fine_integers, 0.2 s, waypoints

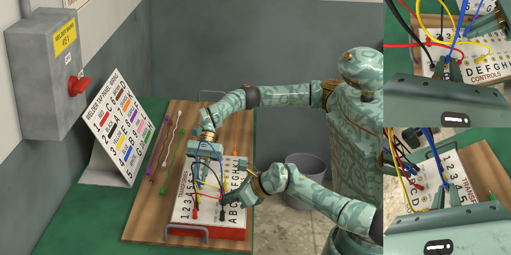R 679 28 113, 31 65 -69, 90 -44 -1, 14. L 625 141 116, 61 -49 -62, -62 -78 1, 14. Base. Camera 960 1267 993, -18 -86 -48, -98 20 1
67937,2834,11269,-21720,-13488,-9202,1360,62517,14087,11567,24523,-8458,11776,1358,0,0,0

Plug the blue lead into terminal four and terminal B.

67937,2851,10739,-21644,-13496,-9352,0,62514,14113,11034,24515,-8600,11831,0,3,59,10
